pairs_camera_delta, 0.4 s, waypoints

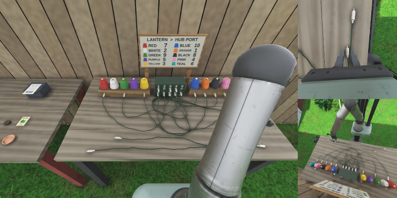R 493 219 700, 25 66 71, 11 71 -70, 22. Base. Head 0 46. Camera 703, 0 -70 -72

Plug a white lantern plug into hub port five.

position x=+0 y=+21 z=+23 rotation rx=+0.1 ry=+1.2 rz=+0.6 | base forward=+0 left=+0 turn_left=+0.0
